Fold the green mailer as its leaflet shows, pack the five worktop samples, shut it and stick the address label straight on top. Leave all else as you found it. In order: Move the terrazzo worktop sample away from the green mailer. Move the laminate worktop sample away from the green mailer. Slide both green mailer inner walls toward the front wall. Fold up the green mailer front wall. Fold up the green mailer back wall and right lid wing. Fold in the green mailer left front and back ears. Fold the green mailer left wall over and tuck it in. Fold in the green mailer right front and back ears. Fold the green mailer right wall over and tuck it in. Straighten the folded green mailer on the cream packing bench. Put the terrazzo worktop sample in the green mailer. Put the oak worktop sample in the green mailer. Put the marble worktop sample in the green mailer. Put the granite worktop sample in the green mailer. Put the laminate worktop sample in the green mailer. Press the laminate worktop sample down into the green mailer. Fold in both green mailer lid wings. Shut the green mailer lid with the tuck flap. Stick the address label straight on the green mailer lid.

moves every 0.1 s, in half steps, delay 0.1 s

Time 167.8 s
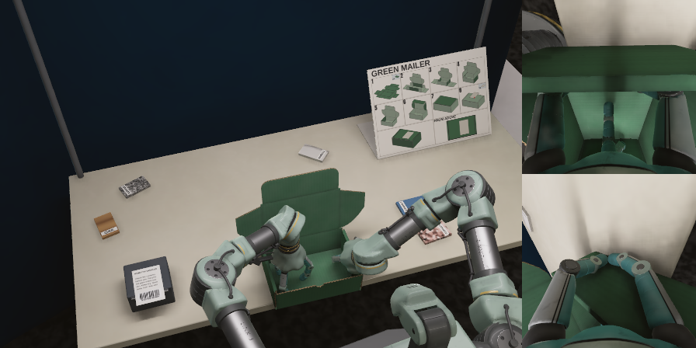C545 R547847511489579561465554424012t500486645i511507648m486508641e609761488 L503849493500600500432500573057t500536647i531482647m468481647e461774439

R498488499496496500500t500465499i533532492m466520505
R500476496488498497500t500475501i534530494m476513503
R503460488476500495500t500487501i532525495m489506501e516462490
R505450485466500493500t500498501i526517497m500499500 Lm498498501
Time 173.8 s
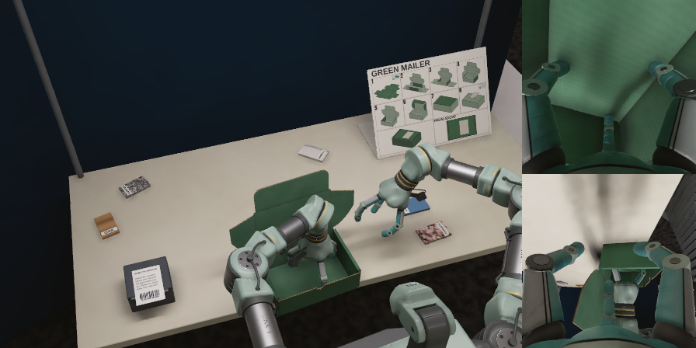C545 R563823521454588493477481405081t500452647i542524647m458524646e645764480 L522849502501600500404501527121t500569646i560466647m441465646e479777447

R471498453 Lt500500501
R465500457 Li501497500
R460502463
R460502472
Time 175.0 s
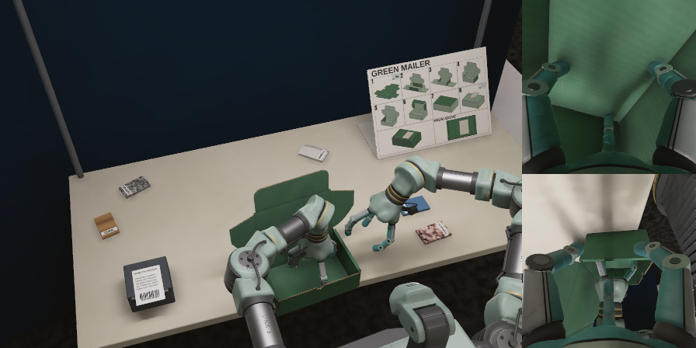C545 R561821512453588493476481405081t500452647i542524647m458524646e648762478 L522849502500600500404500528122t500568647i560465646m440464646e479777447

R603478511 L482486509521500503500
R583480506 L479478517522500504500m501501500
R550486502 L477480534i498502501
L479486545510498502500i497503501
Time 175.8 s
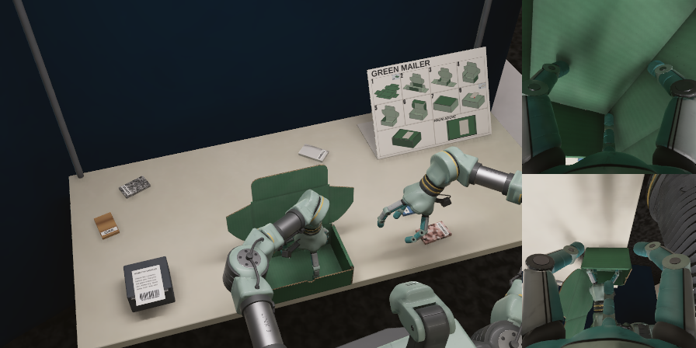C545 R577818514454588493477480405081t500452647i542524647m458524646e658762472 L516846515497599511404494526121t500568647i559466646m440466646e482776448

L488496534t500500499
hold
hold
hold
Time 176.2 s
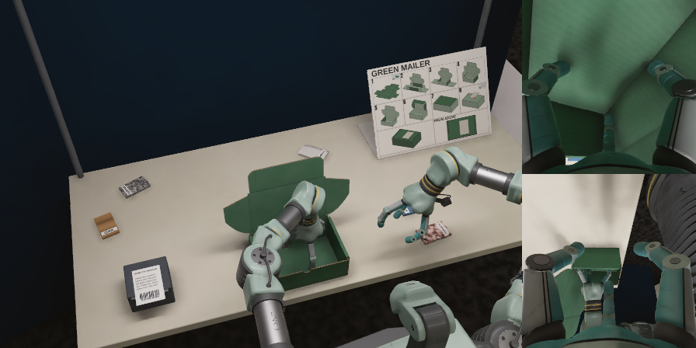C545 R577818514454588493477480405081t500452647i542524647m458524646e658762472 L515846519497599512403494525121t500568646i559466646m440466646e486777449

hold
R492504523496508498500 L496500480491500496500
R482510551492518498500 L496504467483498494500
R471518584486528498500 L495510464481498493500
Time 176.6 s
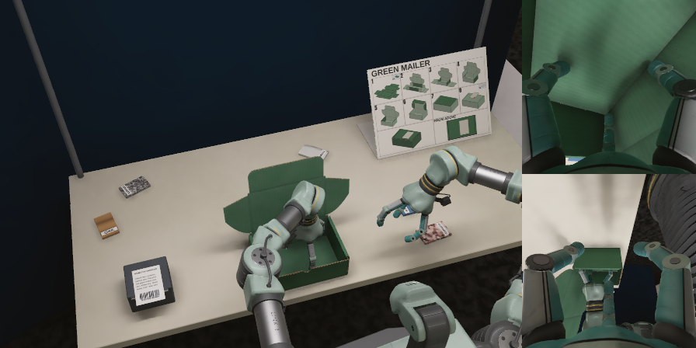C545 R576819518454588493473479406081t500452647i542524647m458524646e656762474 L515846517498600508403497525121t500568646i559466646m440466646e486777449

R465522603481534498500 L494518471485498495500
R459522614481534498500 L496524480490498498500
R456518612486530498500 L499526488494500499500
R450510600 L500520491
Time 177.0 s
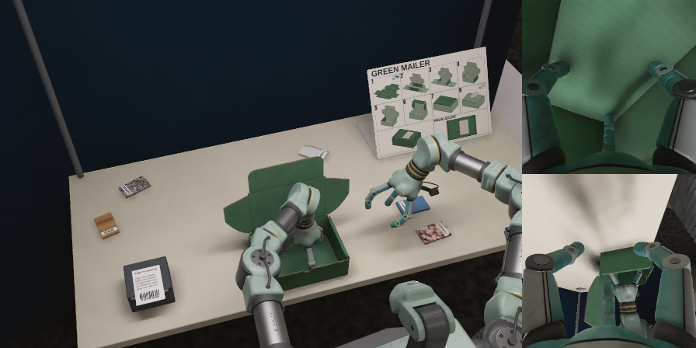C545 R569823539454588492454469417081t500452647i542524647m458524646e638765483 L514849514501600500403501524121t500569646i558466646m440466646e486779449

R447504588498510499500
R439500564 L499518493t500500501i502500501
R429498533
R428496501 Li503499501m501499501
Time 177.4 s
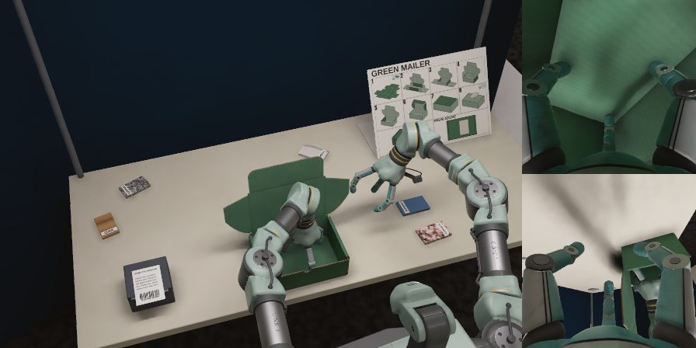C545 R560824549453588493452468418081t500452647i542524647m458524646e616768489 L514849514501600500403501524121t500569646i558466646m440466646e487779449

R439496480
R457496475
R477496483500500500500 Li504499501m502499501
hold
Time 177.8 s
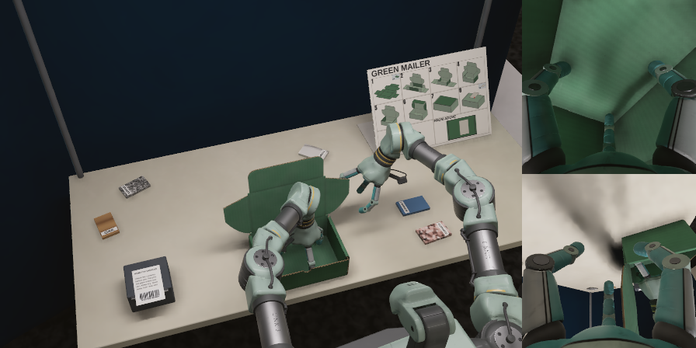C545 R552823547454588493452468418081t500452647i542524647m458524646e614768489 L514849514501600500403501524120t500569647i558466647m440466647e487779449

Li505499500m502499500
hold
Lm502499500
R499498493 Li506499499
R505496480503494499500
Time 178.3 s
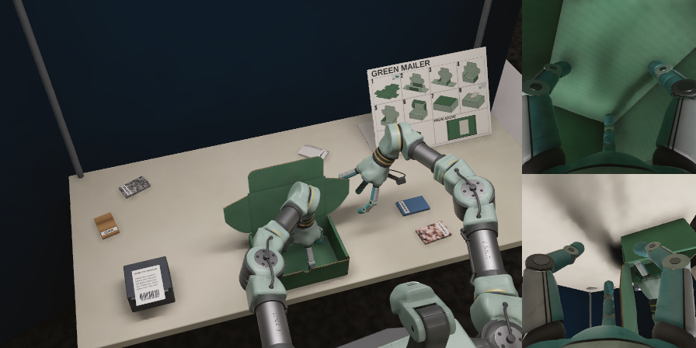C545 R552824546453588493452468418081t500452647i542524647m458524646e614768489 L514849514501600499403501524120t500568647i558466647m440466646e488779449

R512494466504490500500
R515492454508484502500e552484494 Li506498499
R515492450508482502500
R507494448510476502500m501500500
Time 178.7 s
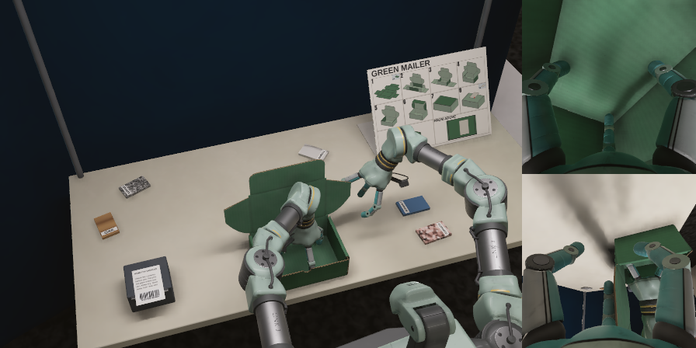C545 R554823540454588493458471414081t500452647i542524647m457524646e622765487 L514849514500600500403500524121t500569647i560466647m440466646e487779449

R498494448513472502500
R486494451514470502500m502503500
R476494453514472502500 Lm502499501
R468496456510476502500 Li503499500
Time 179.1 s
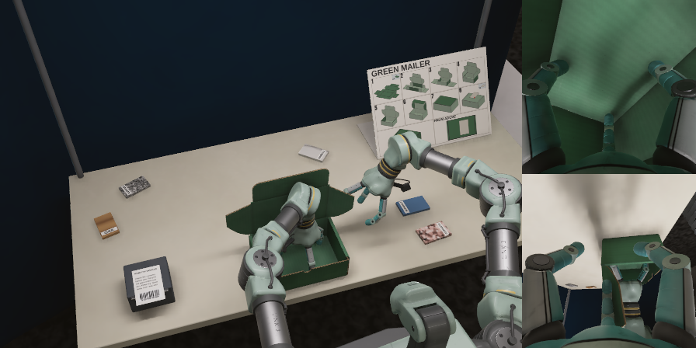C545 R553822532454588492473478406079t500452647i542524647m459520646e628763486 L514849514500600500403500524122t500569647i561465646m441466646e487779449

R463498461508482502500m500507500 Li502499500
R460502463m500508500
R459502470
R468502478m498506500 Li501499500
